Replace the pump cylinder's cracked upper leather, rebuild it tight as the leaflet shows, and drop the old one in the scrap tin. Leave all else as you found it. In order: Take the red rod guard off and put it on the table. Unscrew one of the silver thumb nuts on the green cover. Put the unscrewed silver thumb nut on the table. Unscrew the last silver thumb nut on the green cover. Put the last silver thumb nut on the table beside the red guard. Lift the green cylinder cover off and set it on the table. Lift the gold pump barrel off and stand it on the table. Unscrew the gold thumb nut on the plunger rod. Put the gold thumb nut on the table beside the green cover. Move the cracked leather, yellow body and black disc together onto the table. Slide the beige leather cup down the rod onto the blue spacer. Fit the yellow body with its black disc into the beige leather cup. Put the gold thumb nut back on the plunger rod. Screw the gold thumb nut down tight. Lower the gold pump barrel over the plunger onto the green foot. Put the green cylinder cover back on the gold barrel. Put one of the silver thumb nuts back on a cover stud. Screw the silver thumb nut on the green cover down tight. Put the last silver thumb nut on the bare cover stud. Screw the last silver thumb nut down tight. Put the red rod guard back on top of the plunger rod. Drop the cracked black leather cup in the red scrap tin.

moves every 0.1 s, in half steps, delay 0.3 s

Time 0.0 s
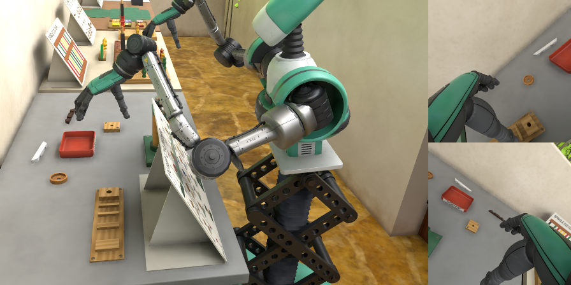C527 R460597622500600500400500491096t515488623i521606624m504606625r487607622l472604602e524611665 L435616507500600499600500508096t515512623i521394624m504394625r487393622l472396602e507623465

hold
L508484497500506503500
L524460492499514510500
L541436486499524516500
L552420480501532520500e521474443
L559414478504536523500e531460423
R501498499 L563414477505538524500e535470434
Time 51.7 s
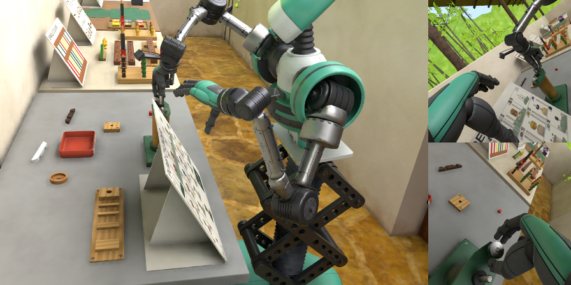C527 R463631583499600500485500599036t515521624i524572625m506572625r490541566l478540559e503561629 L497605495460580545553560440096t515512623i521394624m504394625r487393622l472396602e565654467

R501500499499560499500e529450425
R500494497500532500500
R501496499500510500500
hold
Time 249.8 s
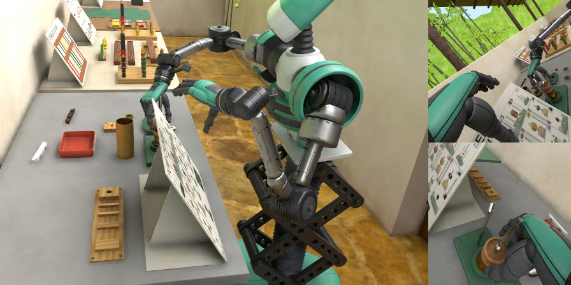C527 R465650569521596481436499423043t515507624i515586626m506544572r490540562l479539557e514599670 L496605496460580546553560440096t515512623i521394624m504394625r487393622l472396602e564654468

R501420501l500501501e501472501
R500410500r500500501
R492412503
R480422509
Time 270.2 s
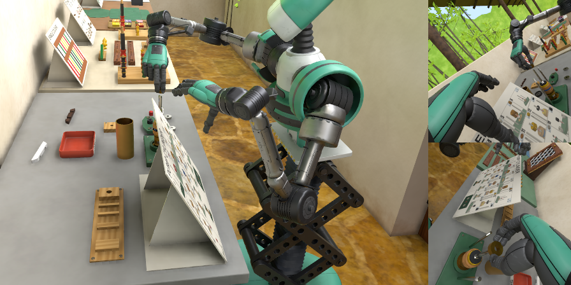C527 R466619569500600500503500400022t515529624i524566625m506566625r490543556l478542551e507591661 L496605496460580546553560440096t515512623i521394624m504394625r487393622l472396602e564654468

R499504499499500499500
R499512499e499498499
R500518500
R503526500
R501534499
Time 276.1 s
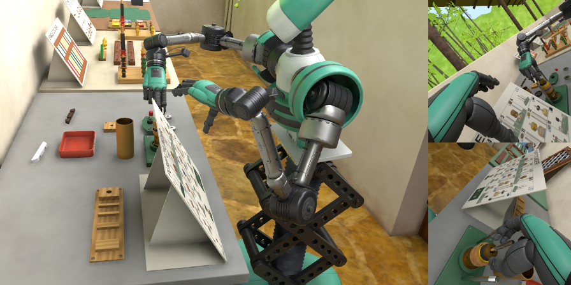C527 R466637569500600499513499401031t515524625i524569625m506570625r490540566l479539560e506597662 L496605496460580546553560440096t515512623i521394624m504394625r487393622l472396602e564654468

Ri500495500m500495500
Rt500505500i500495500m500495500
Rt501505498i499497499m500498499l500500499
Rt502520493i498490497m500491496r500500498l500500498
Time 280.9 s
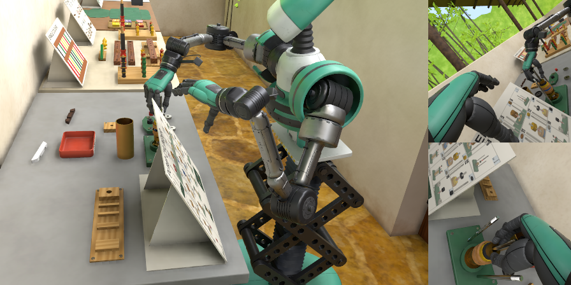C527 R466639569501600501460501408015t515532624i523561625m506563626r490540566l478539559e511598666 L496605496460580546553560440096t515512623i521394624m504394625r487393622l472396602e564654468

R501516499499486499500
R501512499500538500500
R501510501501580499500e528482534
R500510503501598499500m500502502
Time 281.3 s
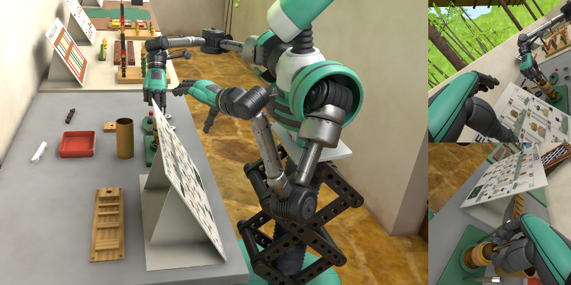C527 R466640569500600500512500401014t515532624i523561625m506561624r490540566l478539559e507601662 L496605496460580546553560440096t515512623i521394624m504394625r487393622l472396602e564654468

R500510503501600499500t501500500
R501512501501600499500t501500500i501501500
R501512501501600499500m500502503e487508488
R500512503501602499500
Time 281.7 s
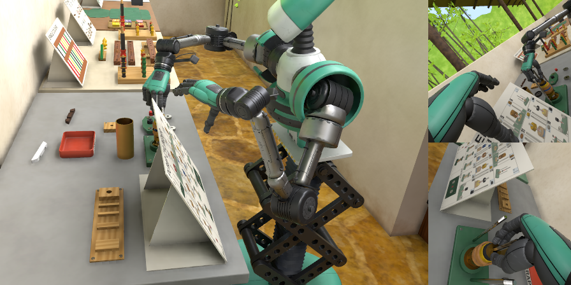C527 R466640569500600500457500410013t514532624i523561625m506560624r490540566l478539559e511597668 L497605496460580546553560440096t515512623i521394624m504394625r487393622l472396602e564654468

R500512503501606499500m500503503
R501506501500584500500i499499500m500504503
R501498499500542500500
R500494500501490499500m500505503
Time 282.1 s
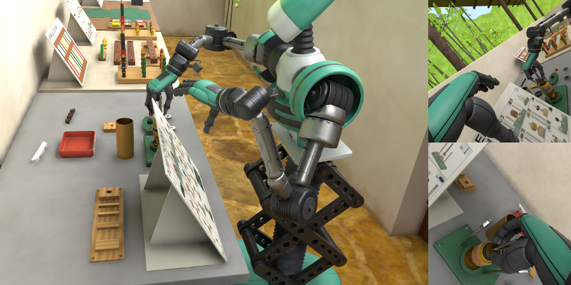C527 R466640569500600500407500462013t516532624i524562625m506559624r490540566l478539559e506598661 L497605496460580546553560440096t515512623i521394624m504394625r487393622l472396602e564654468

R500496503501436499500e530496541
R500498503499404499500
R501498501497398500500
R500498500496398502500m501501500
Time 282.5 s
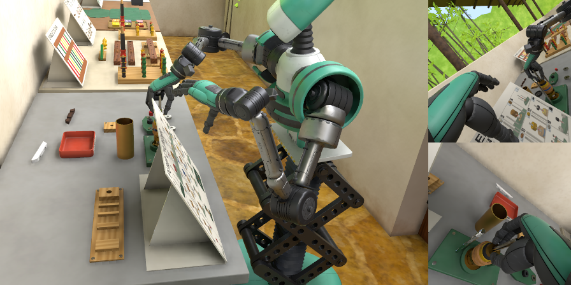C527 R466639568501600500403501477015t516532624i523561625m506563627r490540566l478539559e506597661 L496605496460580546553560440096t515512623i521394624m504394625r487393622l472396602e564654468

R499498499497400500500
R499498499497400500500m500499499
R499498499497398500500m500498499e476510472
R500498500497408500500
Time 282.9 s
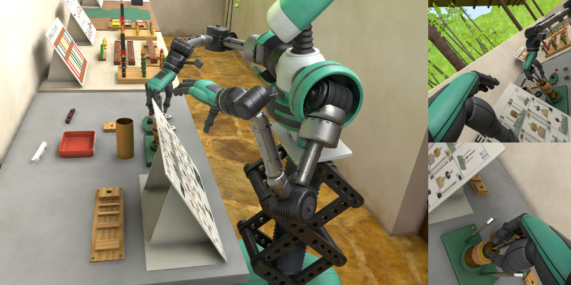C527 R466639569501600501445501416015t516532624i523561625m507564627r490540566l478539559e511599667 L496605496460580546553560440096t515512623i521394624m504394625r487393622l472396602e564654468

R501498499497446500500
R501500499497482500500m500499499
hold
R501498501500500500500
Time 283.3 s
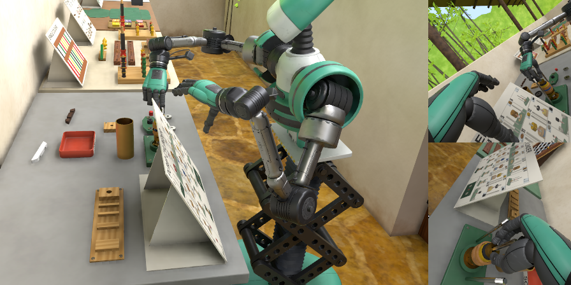C527 R466639569500600500510500401014t516532624i523561625m507562626r490540566l478539559e506602661 L496605496460580546553560440096t515512623i521394624m504394625r487393622l472396602e564654468

R500502500
R499512499
R500518497501512499500
R500512500503550500500
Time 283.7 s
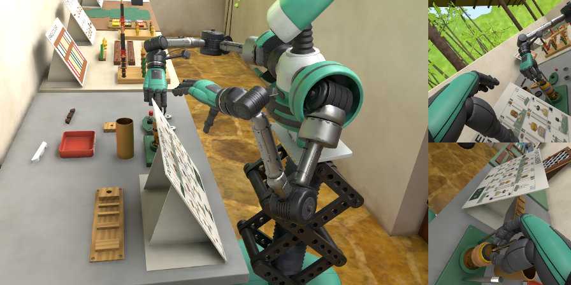C527 R466639569500600499513499401014t516532624i523561625m507561625r490540566l478539559e506602661 L496605496460580546553560440096t515512623i521394624m504394625r487393622l472396602e564654468

R500510503503586500500
R500510503501600499500m500502502
R500510503500600497500t499501500e515482517
R501512501501600499500e499484499
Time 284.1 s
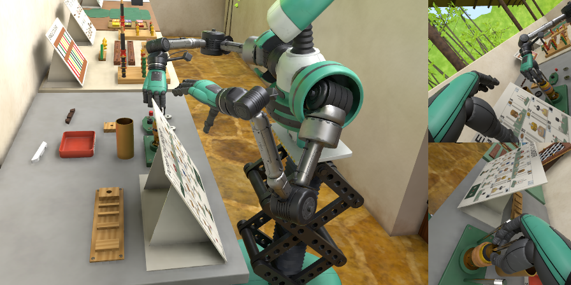C527 R466640568500600500489500401014t515532624i523561625m507560624r490540566l478539559e510601665 L496605496460580546553560440096t515512623i521394624m504394625r487393622l472396602e564654468

R501512501501602499500m499502502e482490481
R501512501501606499500m499502503
R500512503501604499500
R499504501501572499500m500502503
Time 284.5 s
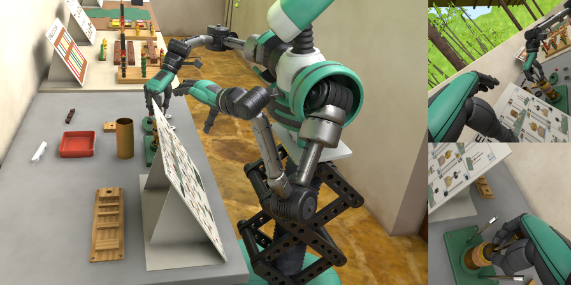C527 R466640568500600500425500434013t515532624i523561625m506561624r490540566l478539559e510597666 L497605496460580546553560440096t515512623i521394624m504394625r487393622l472396602e564654468

R501496501m501503503
R501494501501472499500m501504502
R501496501500422500500t500499500e537500551
R501498501499400501500
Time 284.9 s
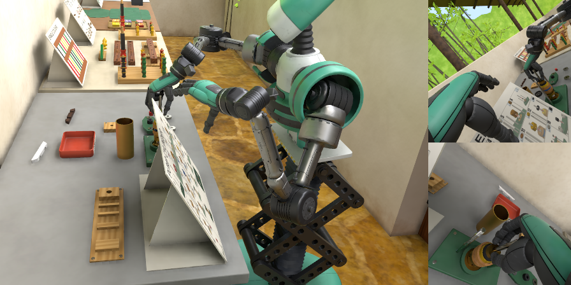C527 R466640568500600499401500488013t515533624i523561625m506560625r490540566l478539559e503597657 L496605496460580546553560440096t515512623i521394624m504394625r487393622l472396602e563654468

R500498503499396501500m500501500
R499498501497398500500m500499499
R499498499497400500500m500498499
R499498499497400500500m500498499
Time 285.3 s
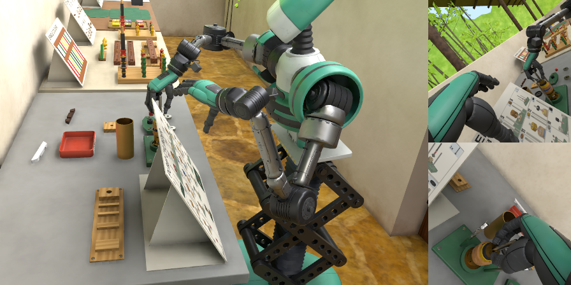C527 R466639569501600501422501438015t514532624i523561625m506564627r490540566l478539559e510598666 L496604496460580546553560440096t515512623i521394624m504394625r487393622l472396602e563654468

R499498499497396500500e472512466
R500502500497416500500
R500512500497458500500
R500516500499512499500
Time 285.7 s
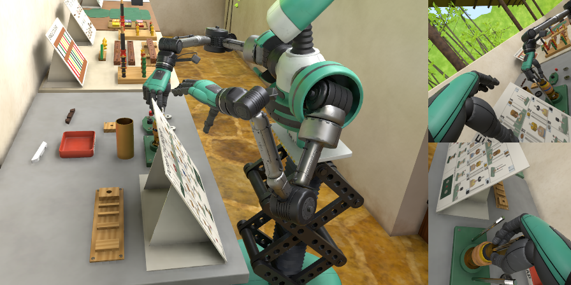C527 R466639569500600501485501401014t514532624i523561625m506562626r490540566l478539559e508601663 L496605496460580546553560440096t515512623i521394624m504394625r487393622l472396602e564654468

R500510503501564499500
R500510503501594499500t501501500
R500510503501600499500m500502501e524480528
R500512503501600499500m500502502e510482512
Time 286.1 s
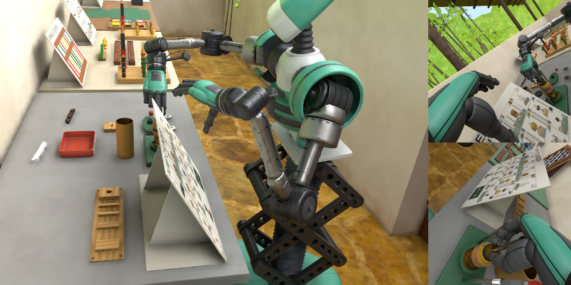C527 R466640568500600499501499400014t514532624i523561625m506560624r490540566l478539559e509601664 L496605496460580546553560440096t515512623i521394624m504394625r487393622l472396602e564654468

R501512501501602499500e494488495
R501512501501604499500
R501512501501606499500
R501510501501598499500
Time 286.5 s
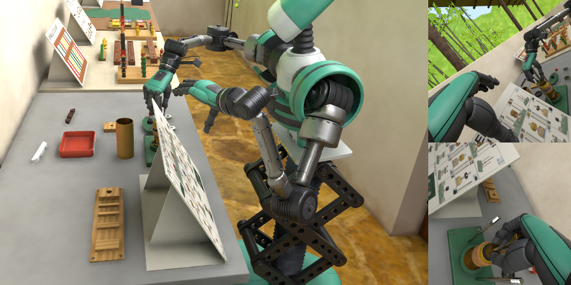C527 R466640568500600500434500425013t515533624i523561625m506561624r490540566l478539559e511598667 L497605496460580546553560440096t515512623i521394624m504394625r487393622l472396602e564654468

R501500501501560499500m500502503
R503494500501512499500t500499500
R501494501500456500500m500502502e521494528
R501498501499414499500
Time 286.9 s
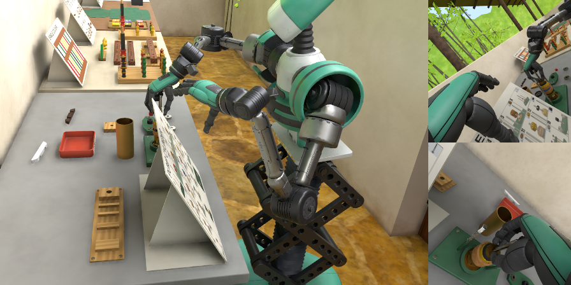C527 R466640568500600500401500485013t515533624i523561625m506561624r490540566l478539559e504597657 L496605496460580546553560440096t515512623i521394624m504394625r487393622l472396602e564654468

R501498501497398500500
R500498500497398500500m500501500
R499498499497400500500
R497498500496402502500m500500499e500508500
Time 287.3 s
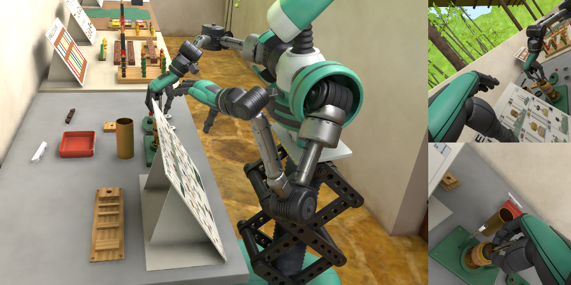C527 R466639569501600501414502448015t515532624i523561625m506562627r490540566l478539559e510597665 L496605496460580546553560440096t515512623i521394624m504394625r487393622l472396602e564654468

R497498500496400502500m500499499
R499496499497398500500
R500504497497428500500
R501514499
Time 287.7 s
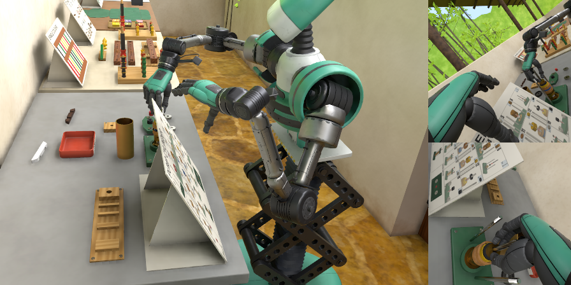C527 R466640569500600501472501404015t515532624i523561625m506562626r490540566l478539559e510600665 L496605496460580546553560440096t515512623i521394624m504394625r487393622l472396602e564654468

R501514501501528499500
R500510503503576497500e527484533
R502510504501598499500t500501500e531478537
R502512504501600499500
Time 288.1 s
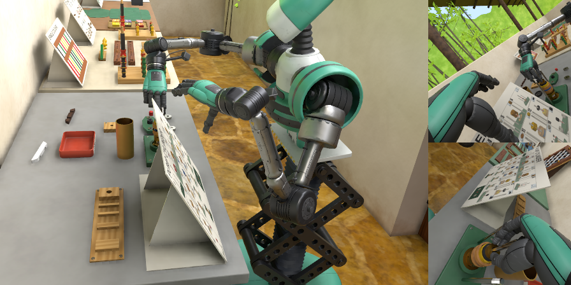C527 R466640568500600499510499401014t515532624i523561625m506561624r490540566l478539559e507602662 L496605496460580546553560440096t515512623i521394624m504394625r487393622l472396602e564654468

R500512503501600499500
R501512501501600499500
R501512501501600499500m500500502
R501512501501604499500e459492448
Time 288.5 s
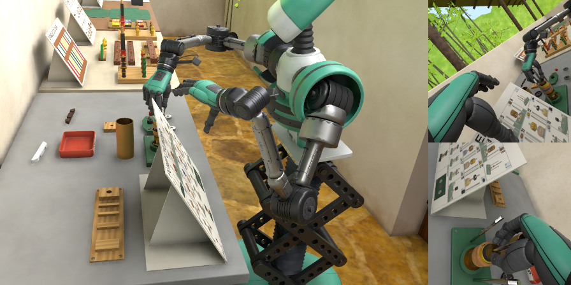C527 R466640568500600500445500417014t515532624i523561625m506562624r490540566l478539559e511598667 L497605496460580546553560440096t515512623i521394624m504394625r487393622l472396602e564654468

R503508503501592499500e459490445
R503500503501552499500
R503494500501500499500m500500502
R503496500500446500500
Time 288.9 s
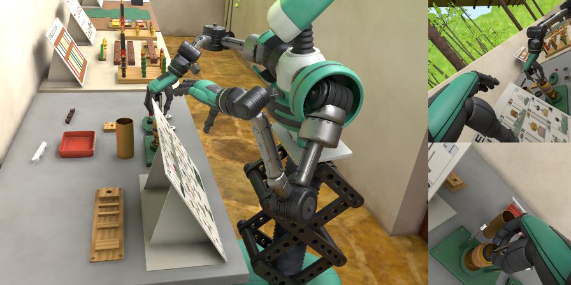C527 R466640568500600499403500476014t515532624i523561625m506562625r490540566l478539559e504596659 L496605496460580546553560440096t515512623i521394624m504394625r487393622l472396602e564654468

R501498501500410500500
R501498501499398499500m500500499
R500498500497396500500e528504532
R499498499496400502500
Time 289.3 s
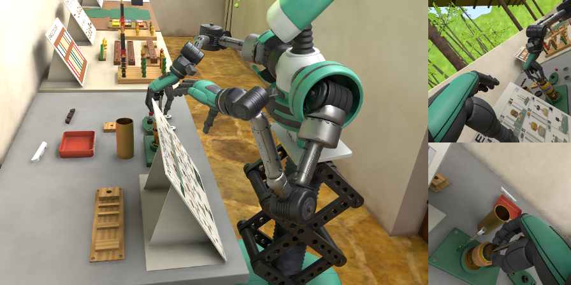C527 R466640568501600500407501463014t515532624i523561625m506561626r490540566l478539559e508597663 L496605496460580546553560440096t515512623i521394624m504394625r487393622l472396602e564654468

R497496500496402502500
R497496500497398500500
R499496499497402500500
R500498497497436500500
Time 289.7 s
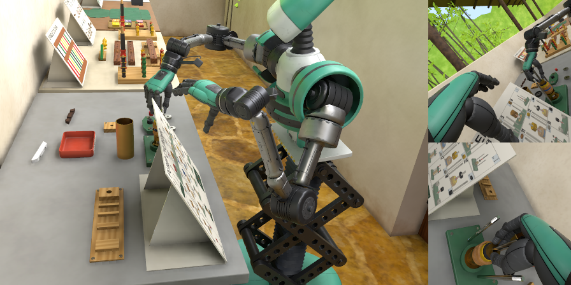C527 R466640569500600501458501409014t515532624i523561625m506561626r490540566l478539559e511599667 L496605496460580546553560440096t515512623i521394624m504394625r487393622l472396602e564654468

hold
hold
R501498501
hold
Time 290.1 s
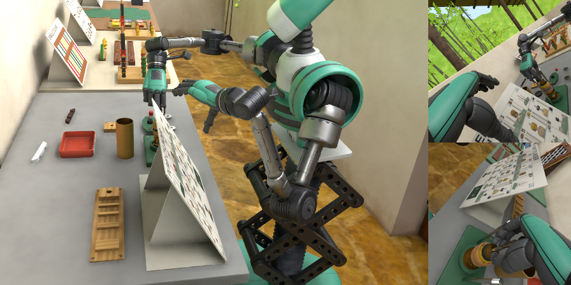C527 R466640568500600500514500401014t515532624i523561625m506561626r490540566l478539559e506602661 L496605496460580546553560440096t515512623i521394624m504394625r487393622l472396602e564654468

hold
R500508500
R501516501500506500500
R500514503501542499500e519490526
